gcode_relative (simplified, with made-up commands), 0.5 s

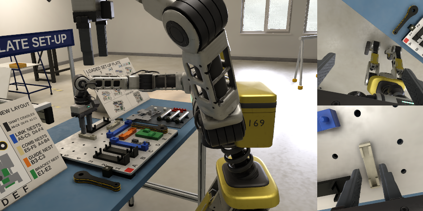R 551 -263 927, 0 0 -100, 40 92 0, 30. L 334 226 1313, 0 0 -100, 0 -100 0, 110. Base. Camera 150 864 1403, 7 -95 -31, -100 -6 -4

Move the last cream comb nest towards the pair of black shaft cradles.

T1 G91 G1 X0.4 Y0.8 Z-25.9
